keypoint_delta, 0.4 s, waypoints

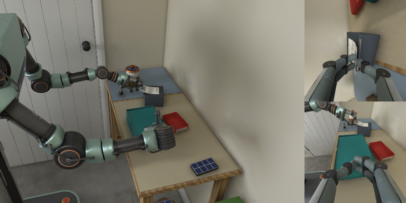R 34 703 844, -15 51 85, 98 -5 20, 0, tips 0 -3 144, 12 5 146, -12 5 146. L -40 741 1246, 90 42 9, -43 91 0, 0, tips 0 9 145, 12 -6 146, -12 -7 146. Base. Camera 836, 2 56 83, 100 -4 0

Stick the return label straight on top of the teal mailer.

R500500500495499499504499501t500500500i500499500m500499500 L499444498500501494500501493t500492497i500507498m500504498 B500500500
